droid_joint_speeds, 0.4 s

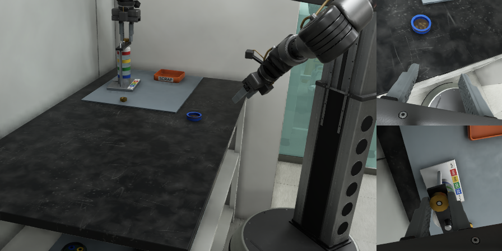R joints 70 63 -81 41 -77 1 20, 455 -699 984, 0 0 -100, -74 67 0, 27. L joints 60 9 -123 111 -9 -46 -104, 298 -92 895, 17 -63 -76, -97 -26 0, 62. Torso joints 900. Base. Camera 1145 935 1348, -49 -78 -39, -86 51 4

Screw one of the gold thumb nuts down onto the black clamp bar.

[0.01, 0.02, -0.04, 0.05, 0.02, 0.02, 2.03, 0.81, -0.01, 0.00, 0.00, -0.01, 0.01, 0.00, -0.01, 0.44, 0.003, 0.000, 0.000, 0.000]
